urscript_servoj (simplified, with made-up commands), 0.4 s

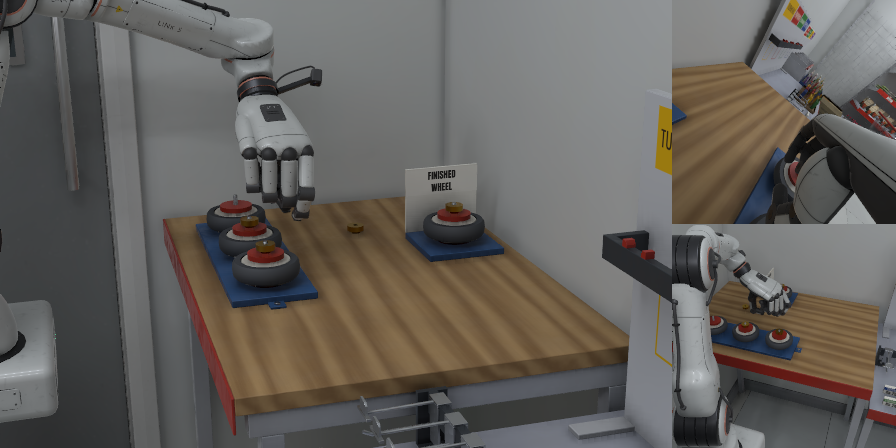R joints -18 10 102 -69 98 83, 563 11 93, -1 -5 -100, 10 -99 5, 23, tips 24 36 154, 24 98 157, 9 62 105, -14 58 91, -31 56 82. Torso joints 383. Base. Camera 220 -1579 590, 24 92 -30, 97 -26 -2
servoj([-0.3166, 0.1768, 1.7771, -1.2054, 1.7133, 1.4469])
rq_move(213)
set_thumb([0.024, 0.036, 0.154])
set_index([0.024, 0.098, 0.157])
set_middle([0.009, 0.062, 0.105])
set_ring([-0.014, 0.058, 0.091])
set_little([-0.031, 0.056, 0.082])
set_torso([0.383])
set_base([0.000, 0.000, 0.0000])

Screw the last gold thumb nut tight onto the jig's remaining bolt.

servoj([-0.3462, 0.1514, 1.8177, -1.1592, 1.4706, 1.3625])
set_index([0.024, 0.097, 0.157])
set_ring([-0.014, 0.058, 0.094])
set_little([-0.030, 0.055, 0.084])
set_base([0.000, 0.000, 0.0003])
